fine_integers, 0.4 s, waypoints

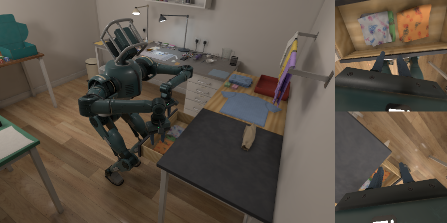R 499 -299 917, 1 1 -100, -58 -82 -1, 44. L 354 42 811, 8 2 -100, -34 -94 -5, 34. Base. Camera 871 -914 1592, -39 73 -57, 86 51 6
49898,-29897,91716,-29840,9511,-108,4362,35409,4221,81081,-30541,5442,-1159,3404,0,0,0

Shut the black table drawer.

49897,-29898,91718,-29840,9510,-109,4362,32973,3836,80550,-28902,10390,-2219,3404,12,0,0
